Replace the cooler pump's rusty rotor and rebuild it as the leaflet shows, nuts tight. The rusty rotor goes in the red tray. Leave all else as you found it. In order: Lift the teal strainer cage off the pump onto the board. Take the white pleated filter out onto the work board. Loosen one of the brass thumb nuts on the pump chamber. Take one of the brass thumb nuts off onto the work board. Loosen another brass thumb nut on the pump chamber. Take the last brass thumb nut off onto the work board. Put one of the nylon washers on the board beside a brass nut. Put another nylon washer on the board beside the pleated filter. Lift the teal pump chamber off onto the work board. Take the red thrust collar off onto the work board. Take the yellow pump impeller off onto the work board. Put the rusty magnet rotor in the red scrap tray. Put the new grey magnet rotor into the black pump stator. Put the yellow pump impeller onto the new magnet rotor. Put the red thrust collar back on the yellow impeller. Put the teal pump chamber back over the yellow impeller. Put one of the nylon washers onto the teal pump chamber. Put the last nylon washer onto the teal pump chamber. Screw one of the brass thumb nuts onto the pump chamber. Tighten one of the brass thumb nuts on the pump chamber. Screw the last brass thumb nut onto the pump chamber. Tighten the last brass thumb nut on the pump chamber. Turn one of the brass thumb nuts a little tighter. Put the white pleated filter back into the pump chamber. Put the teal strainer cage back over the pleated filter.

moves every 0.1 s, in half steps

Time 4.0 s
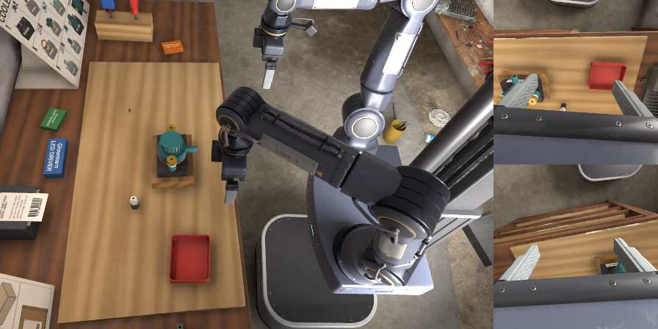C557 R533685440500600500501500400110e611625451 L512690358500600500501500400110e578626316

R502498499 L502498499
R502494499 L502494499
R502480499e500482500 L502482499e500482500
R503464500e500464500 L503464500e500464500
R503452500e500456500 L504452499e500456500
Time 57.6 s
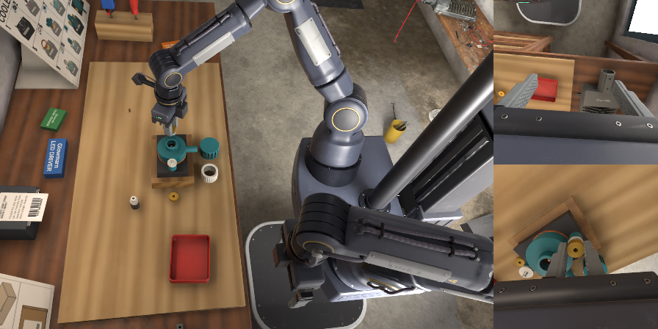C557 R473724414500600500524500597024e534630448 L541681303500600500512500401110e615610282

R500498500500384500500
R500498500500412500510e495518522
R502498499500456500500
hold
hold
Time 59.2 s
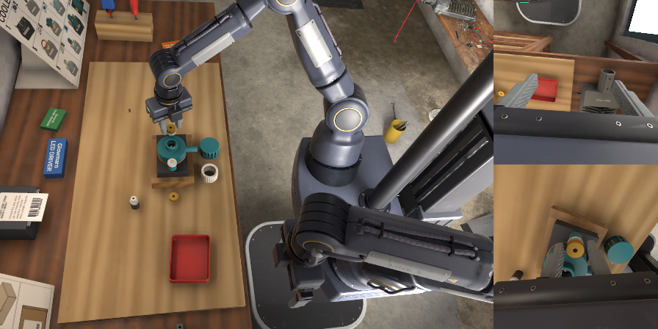C557 R473724414500600500590500544034e534627443 L541681303500600500512500401110e615610282

R502498499500610500500
R503500500500608500500
R501498502501608502500
R501498502501608502500
R503498500500610500500
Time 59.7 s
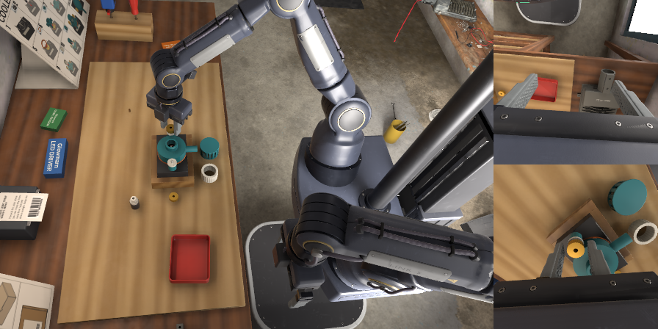C557 R472724414499600500582501443034e535623436 L541681303500600500512500401110e615610282

R502498499499610498500
R502498499500610500500
R503500500500612500500
R503500500500608500500
R500498500500610500500
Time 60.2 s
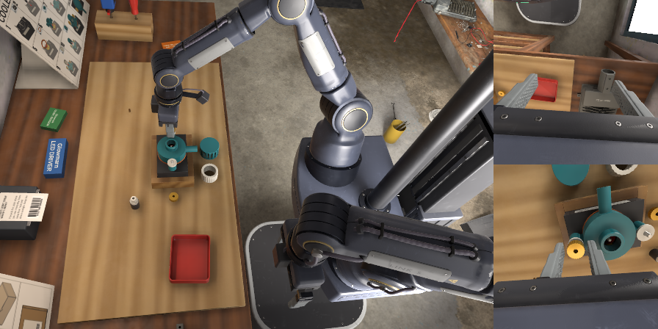C557 R473725414500600500492500400034e535621428 L541681303500600500512500401110e615610282

R500498500500610500500
R503498500500610500500
R503498500500608500500
R503498500500612500500
R503500500500610500500e501498473
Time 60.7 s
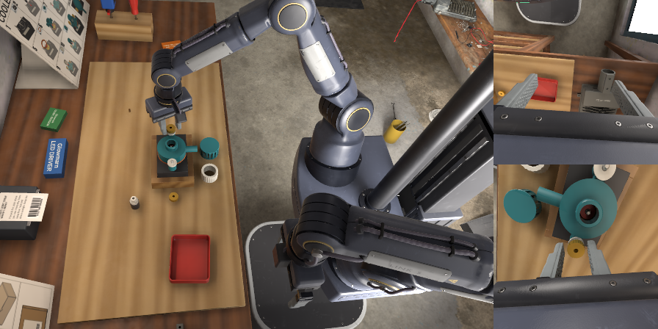C557 R473724414500600500409500459034e536620420 L541681303500600500512500401110e615610282

R503500500500608500500
R501498502500610500500
R500498500500610500500
R502498499500610500500
R503498500500610500500
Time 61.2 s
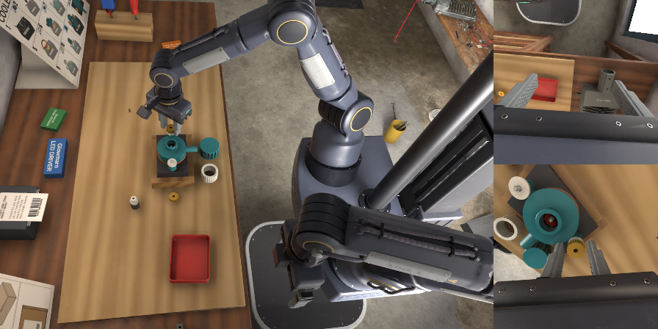C557 R472724414500600500419501558034e536620411 L541681303500600500512500401110e615610282

R503500500502610499500
R503500500500612500500
R503500500501610502500e497512444
R501498502501584502500e496516440
R500498500500540500500
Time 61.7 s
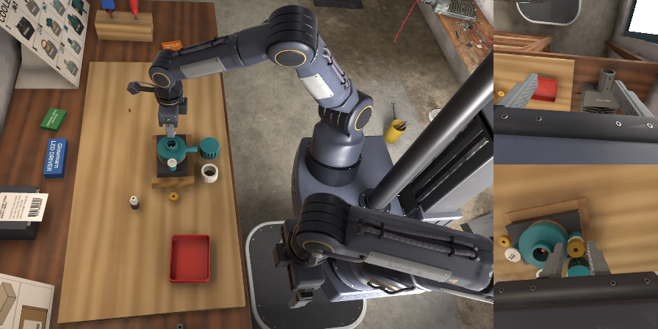C557 R473724414500600500503500600034e535622397 L541681303500600500512500401110e615610282

hold
hold
hold
R503498500500500500466
hold
hold
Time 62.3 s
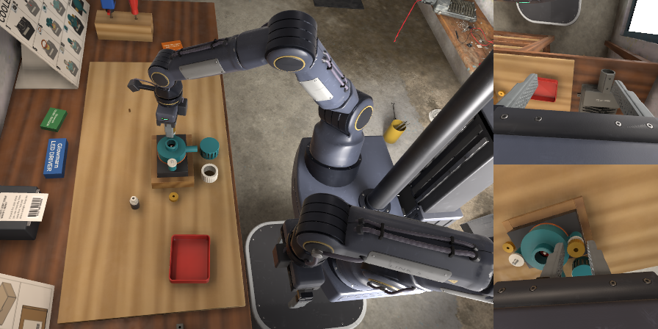C557 R473724414500600500508500600034e535622396 L541681303500600500512500401110e615610282

hold
hold
hold
R500498500500474500500e498504491
R500498500500430500500
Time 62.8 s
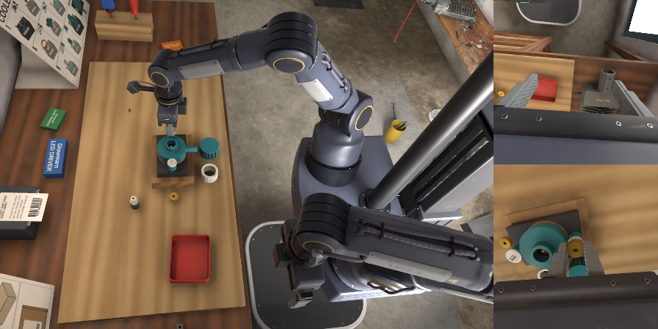C557 R473724414501600500492500600022e535623395 L541681303500600500512500401110e615610282

R502498499500400500500
R503498500498390501500
R502498499498392501500
R502498499500388500500
R502498499500390500500
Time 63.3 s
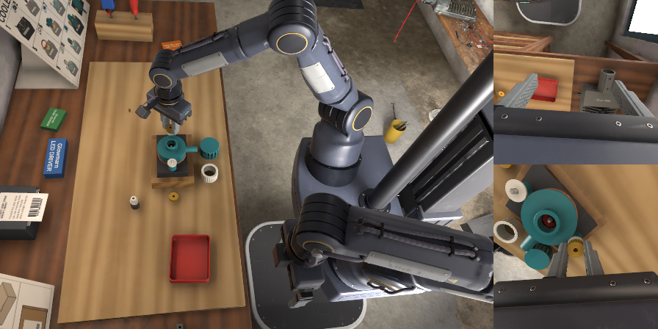C557 R472724414500600501416500554022e536620406 L541681303500600500512500401110e615610282

R502498499497390500500
R502498499497388500500
R502498499499390498500
R503498500500390500500
R504498499500390500500
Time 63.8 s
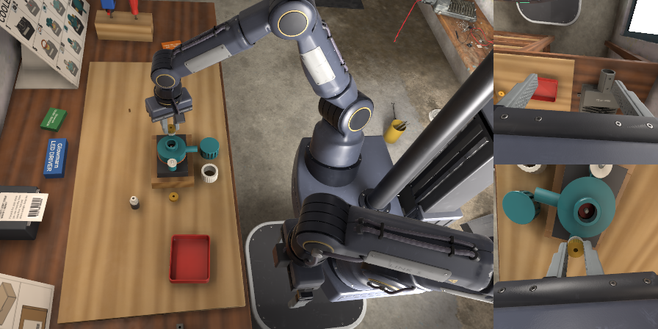C557 R472724414500600501417500444022e536619416 L541681303500600500512500401110e615610282

R504498499499392498500
R504498499499390498500
R503498500499392498500
R503498500500390500500
R503498500500392500500
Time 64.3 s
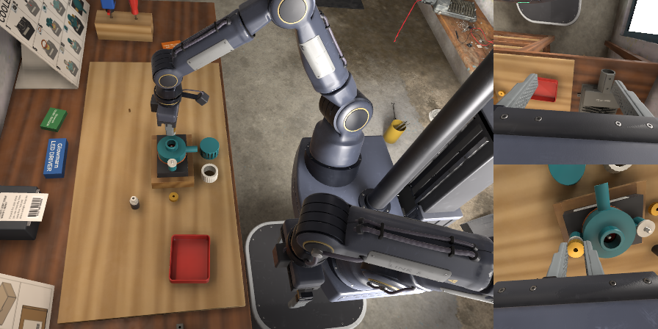C557 R472724414500600500507500400022e536620426 L541681303500600500512500401110e615610282

R503498500500392500500
R503498500500388500500
R503498500500388500500
R503498500500390500500
R503498500500390500500
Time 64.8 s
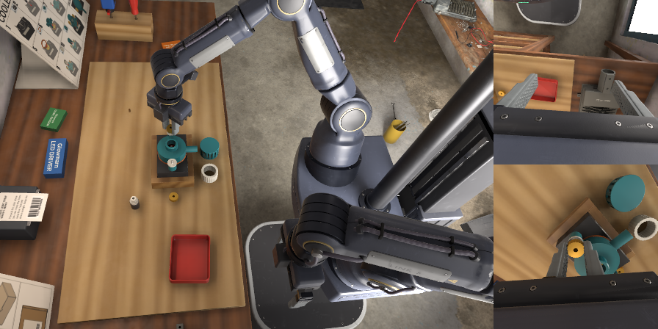C557 R472724414500600500590500456022e535622434 L541681303500600500512500401110e615610282

R501498502500390500500
R501498502500390500500
R501498502500392500500
R501498502500390500500
R501498502500388500500
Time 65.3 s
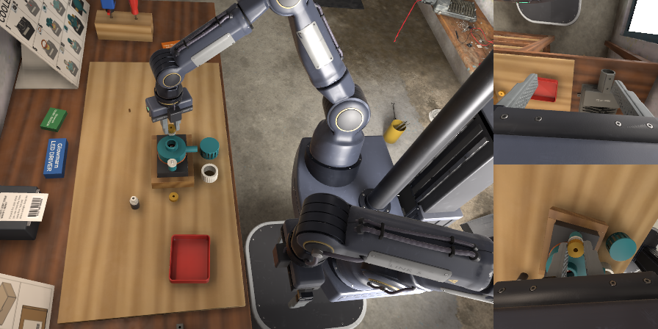C557 R473724414500600500583500556022e535625441 L541681303500600500512500401110e615610282

R501498502500388500500
R501498502500388500500
R501498502500390500500
R501498502500392500500
R501498502500390500500
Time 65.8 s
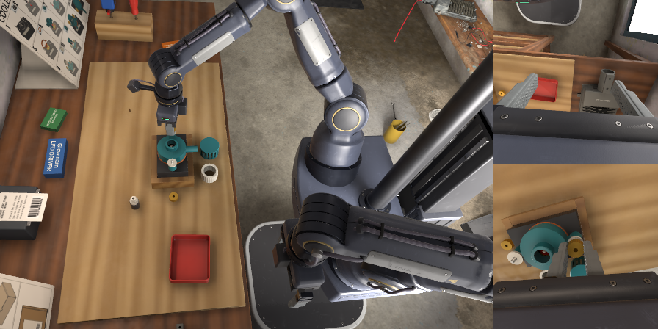C557 R473724414500600500493500600022e534629447 L541681303500600500512500401110e615610282

R500498500500412500512
R500498500500460500500
hold
hold
hold
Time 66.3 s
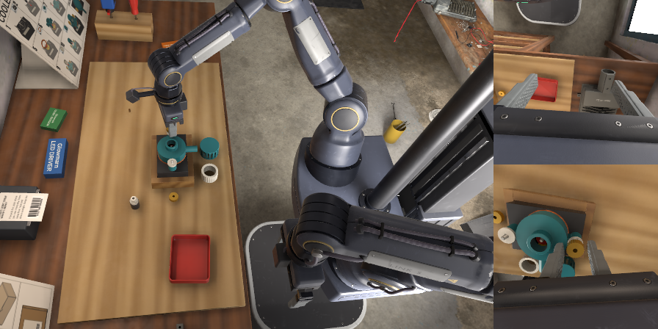C557 R472724414500600500465500594034e534631449 L541681303500600500512500401110e615610282

R504500499500500500500
R504500499500526500500
R503498500500570500500
R502498499500600500500
R502498499500612500500
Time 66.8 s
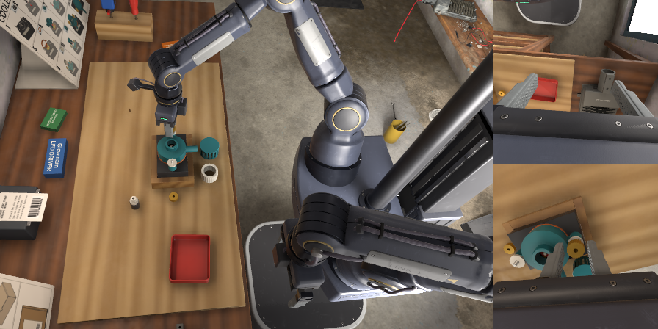C557 R472724414501600500520500598034e534629446 L541681303500600500512500401110e615610282

R503498500500610500500
R501498502501610502500
R503498500501612502500
R502498499500612500500
R500498500500612500500
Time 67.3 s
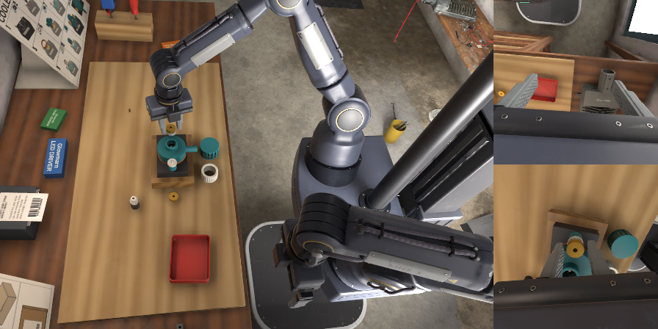C557 R472724414500600500595500530034e535625440 L541681303500600500512500401110e615610282

R501498502500610500500
R503498500500610500500
R503498500500610500500
R503500500500608500500
R502500499500612500500
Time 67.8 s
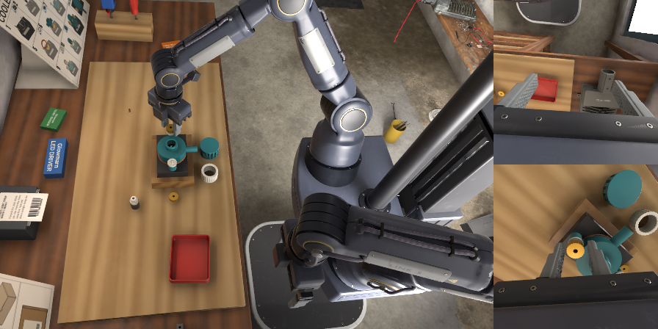C557 R473724414500600500580500440034e535622433 L541681303500600500512500401110e615610282

R502498499500608500500
R501498502500608500500
R501498502500612500500
R503498500500612500500
R502498499500610500500
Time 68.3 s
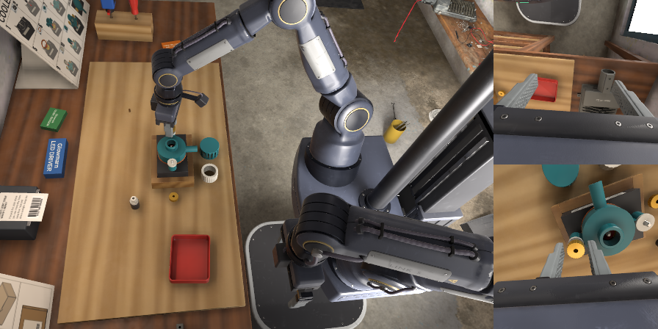C557 R473724414500600500476500403034e536620425 L541681303500600500512500401110e615610282

R503500500500612500500
R501500502500608500500
R503498500500610500500
R502498499500612500500
R503498500500610500500
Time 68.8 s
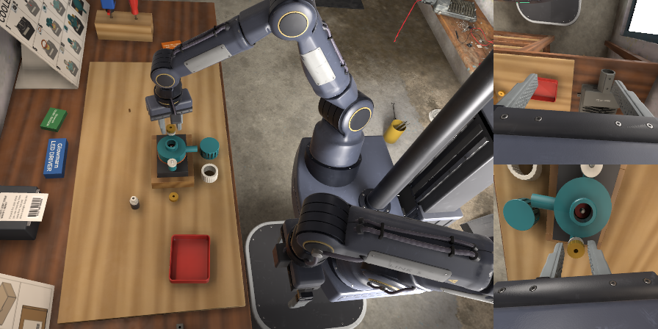C557 R472724414500600500404500472034e536619416 L541681303500600500512500401110e615610282

R501500502500612500500
R501500502500612500500
R503498500500612500500
R503498500500610500500
R501500502500608500500
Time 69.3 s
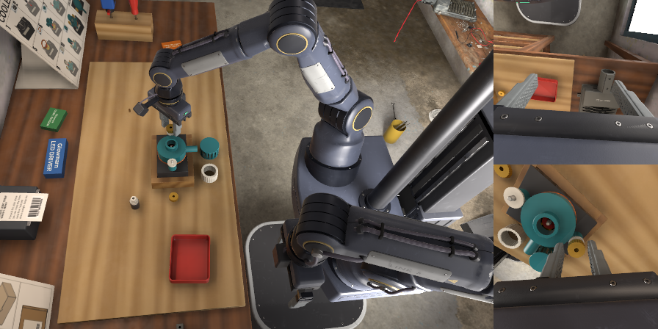C557 R473724414500600500421501562034e536620405 L541681303500600500512500401110e615610282

R500500500500612500500
R503498500502610499500
R503498500502612499500
R500498500501586502500e497518450
R501500502501542502500
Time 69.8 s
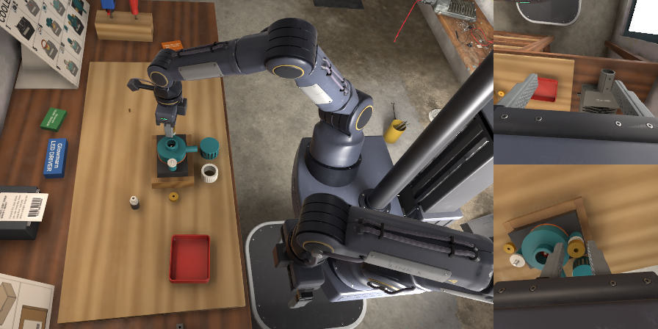C557 R472724414500600500512500599034e535624393 L541681303500600500512500401110e615610282

hold
hold
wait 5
R501498502500500500466
hold
hold
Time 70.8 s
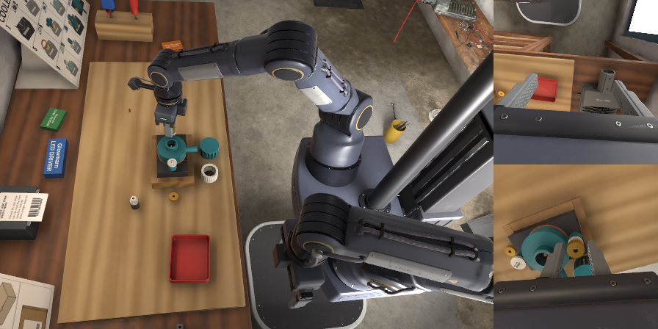C557 R472724414500600500513500599034e535624392 L541681303500600500512500401110e615610282

hold
hold
hold
hold
hold
R501500502500474500500
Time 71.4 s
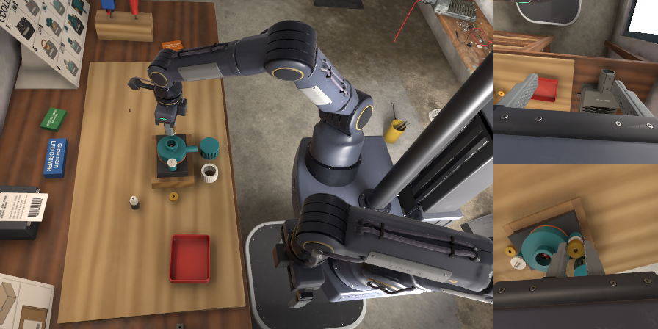C557 R472724414500600500510500599023e535624392 L541681303500600500512500401110e615610282

R501500502500430500500
R501500502500400500500
R501500502500390500500
R501500502499388498500
R503500500499388498500
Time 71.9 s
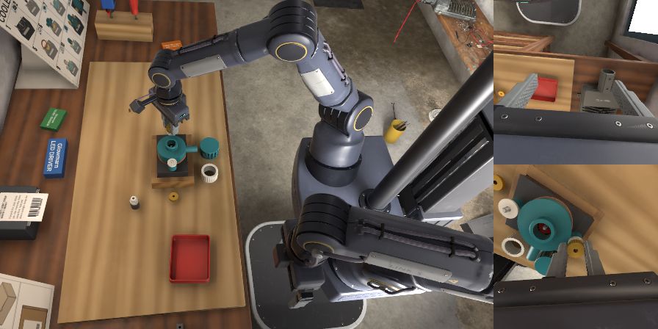C557 R472724414500600501424500565023e535621402 L541681303500600500512500401110e615610282

R503500500497392500500
R503500500497392500500
R501500502500390500500
R501500502500388500500
R501500502500390500500
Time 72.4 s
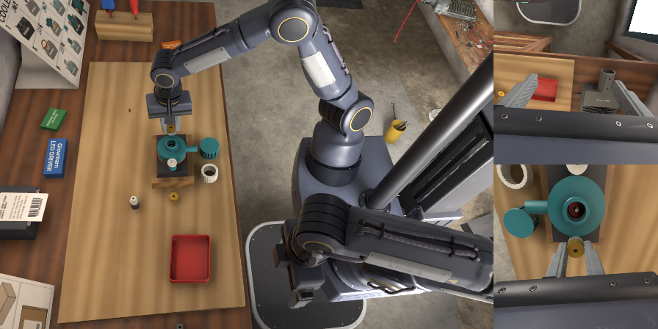C557 R472724414500600501403500477023e536619413 L541681303500600500512500401110e615610282

R501500502499390498500
R501500502499390498500
R501500502500388500500
R501500502500392500500
R501500502500388500500
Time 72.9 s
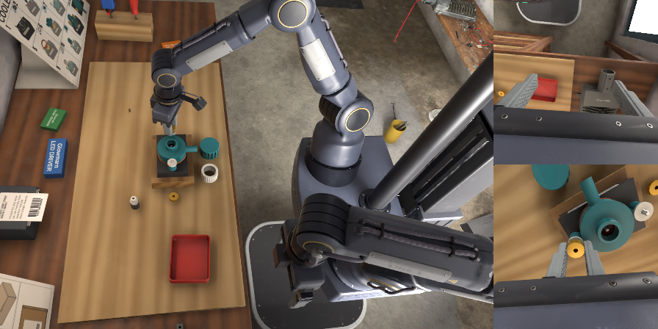C557 R472724414500600500482500402023e536620423 L541681303500600500512500401110e615610282

R501500502500392500500
R501500502500390500500
R501500502500390500500
R501500502500390500500
R501500502500388500500
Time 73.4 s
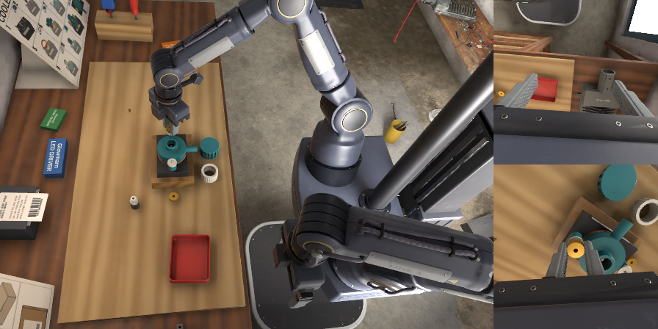C557 R472724414500600500577500436023e535622431 L541681303500600500512500401110e615610282

R501500502500390500500
R501500502500388500500
R501500502500388500500
R501500502500390500500
R501500502500392500500
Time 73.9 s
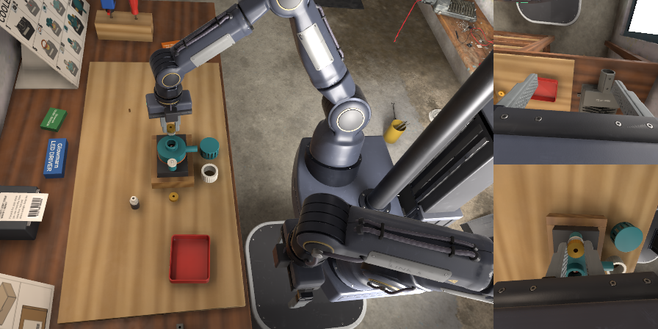C557 R472724414500600500597500524023e535624438 L541681303500600500512500401110e615610282

R501500502500388500500
R501500502500388500500
R501500502500390500500
R501500502500392500500
R501500502500388500500
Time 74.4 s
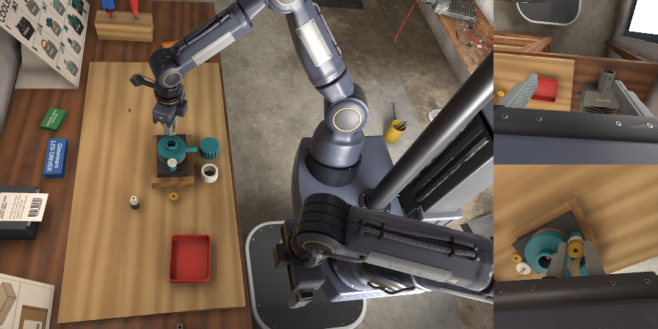C557 R472724414500600500515500599023e534628445 L541681303500600500512500401110e615610282

R501500502500388500500
R501500502500416500510
R501500502500462500500
hold
hold
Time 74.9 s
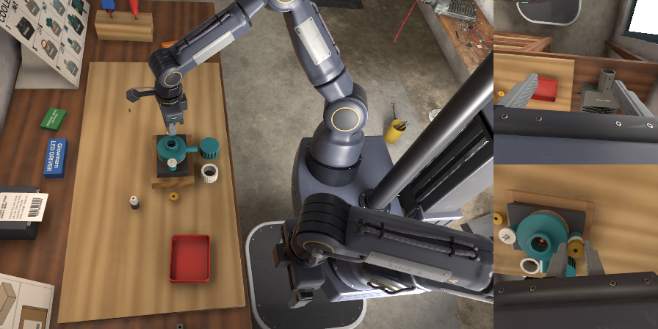C557 R472724414500600500466500594023e534630449 L541681303500600500512500401110e615610282

hold
hold
R503498497500526500500
R503498497500572500500
R502498499500604500500
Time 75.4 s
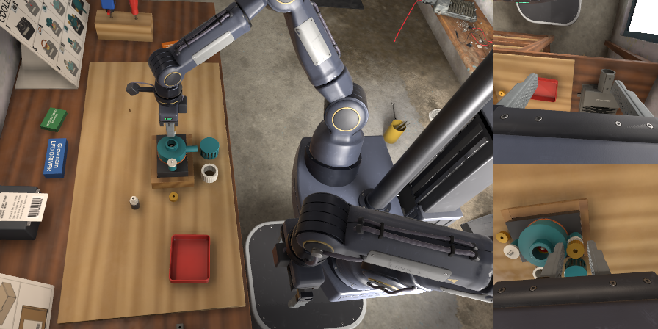C557 R472724414500600500502500600033e534629447 L541681303500600500512500401110e615610282

R503498500500614500500
R503498500500616500500
R503498500500614500500
R500498500500614500500
R500498500500616500500
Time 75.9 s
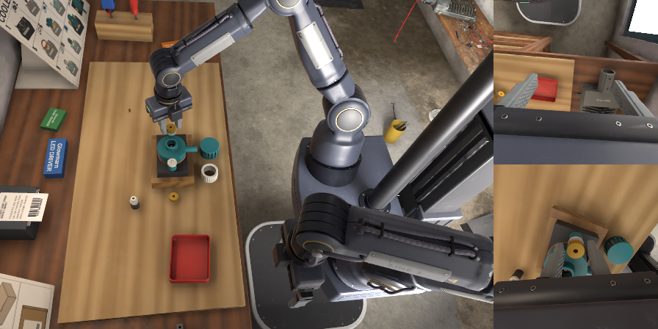C557 R472724414500600499584500554033e535625441 L541681303500600500512500401110e615610282

R503498500500616500500
R503498500500616500500
R502498499502614499500
R502498499502616499500
R503500500500616500500
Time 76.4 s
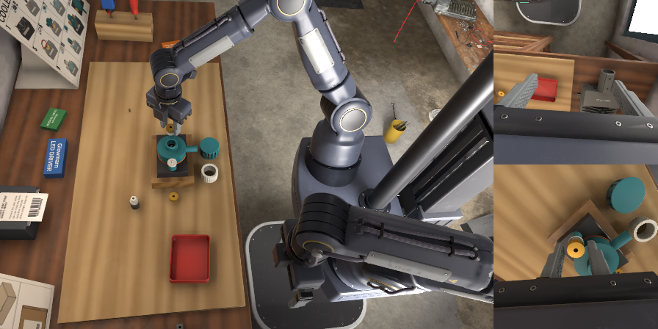C557 R472724414500600500580500440033e535622433 L541681303500600500512500401110e615610282

R503500500500614500500
R501498502500614500500
R500498500500614500500
R503498500500612500500
R503498500500614500500
